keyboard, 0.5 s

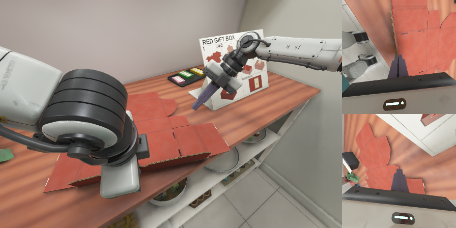R 97 330 442, -54 84 -5, 81 51 -27, 0. L -90 331 180, -5 96 29, -23 -30 93, 2. Base. Camera 393, 0 64 77, 100 0 0

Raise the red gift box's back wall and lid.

R> a56 f24 s13 k3 q4 j20 L> a15 r39 s8 i2 l10 x2
